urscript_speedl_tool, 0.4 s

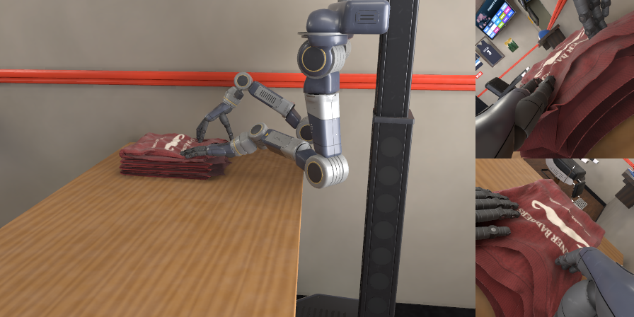R -82 426 1733, 4 100 -6, -100 3 -9, 96, tips 15 -12 123, 21 106 124, 4 106 125, -12 107 121, -28 104 102. L -102 497 1562, -40 91 12, 87 42 -26, 30, tips 56 -104 74, 27 -143 96, 5 -154 101, -17 -145 97, -40 -123 85. Base. Camera 1309, 0 28 96, 100 0 0

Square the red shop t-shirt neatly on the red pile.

speedl(in_tool([-0.003, 0.000, 0.004, 0.00, 0.00, 0.00]), a=5) # right
rq_move(0) # right
set_thumb([0.000, 0.000, 0.000]) # right
set_index([0.000, 0.000, 0.000]) # right
set_middle([0.000, 0.000, 0.000]) # right
set_ring([0.000, 0.000, 0.000]) # right
set_little([0.000, 0.000, 0.000]) # right
speedl(in_tool([-0.010, 0.003, 0.000, 0.00, 0.00, 0.00]), a=5) # left
rq_move(216) # left
set_thumb([0.000, 0.000, 0.000]) # left
set_index([0.000, 0.000, 0.000]) # left
set_middle([-0.002, 0.001, 0.002]) # left
set_ring([0.000, 0.000, 0.000]) # left
set_little([0.000, 0.000, 0.000]) # left
set_base([0.000, 0.000, 0.000])
